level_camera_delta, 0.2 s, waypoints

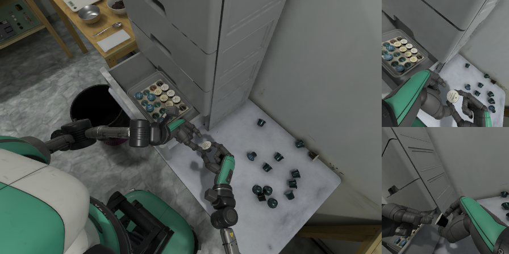R 42 670 240, -54 37 76, 75 -20 63, 12, tips 15 27 124, 15 64 125, 7 45 63, -10 42 56, -22 41 52. L 9 643 256, 73 61 -31, -2 -43 -90, 32, tips 15 -14 124, 15 -79 126, 6 -43 74, -10 -40 66, -21 -39 59. Base. Camera 850, -2 90 43, 100 3 0

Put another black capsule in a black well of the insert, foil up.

R500500500500500500488t501511497i502490497m500500500r500500500l501500501 L514512492502496493495t500498500i500502500m500500501r500500501l500501500 B500500500
